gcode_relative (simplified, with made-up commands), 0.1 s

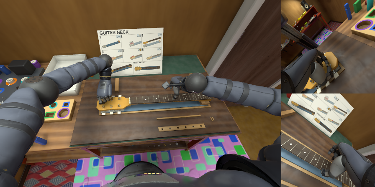R 477 -244 970, 0 1 -100, 100 -8 0, 38, tips 15 10 124, 15 83 126, 6 44 74, -10 40 66, -21 39 59. L 527 130 906, -2 1 -100, 97 -26 -2, 2, tips 21 -35 106, 18 -58 109, 6 -45 62, -10 -43 56, -22 -42 50. Base. Head -9 54. Camera 122 -13 1493, 58 -9 -81, -16 -99 0

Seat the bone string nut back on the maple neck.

T1 G91 G1 X0.0 Y0.0 Z0.0 A0.0 B0.0 C0.0 S38.0
T2 G91 G1 X-0.1 Y-0.9 Z0.5 A0.0 B0.0 C0.9 S4.4
T2 M100 (thumb) -0.1 2.1 0.6
T2 M100 (index) -0.9 -2.5 0.5
